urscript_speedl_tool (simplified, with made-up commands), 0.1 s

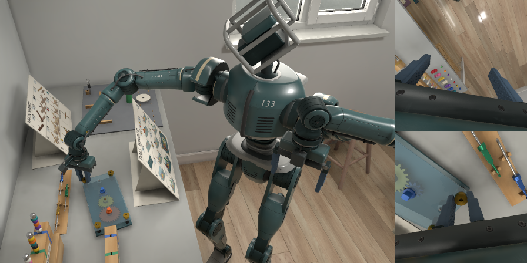R -447 1093 1034, -1 100 0, -97 -1 26, 22. L 269 683 660, 0 100 0, 84 0 -54, 110. Base. Camera 1932, 1 63 78, 100 -2 0

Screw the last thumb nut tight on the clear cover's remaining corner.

right: speedl(in_tool([0.000, 0.000, 0.000, 0.00, 0.01, 2.08]), a=5)
right: rq_move(254)
left: speedl(in_tool([0.000, 0.000, 0.000, 0.00, 0.00, 0.00]), a=5)
left: rq_move(0)
set_base([0.000, 0.000, 0.00])
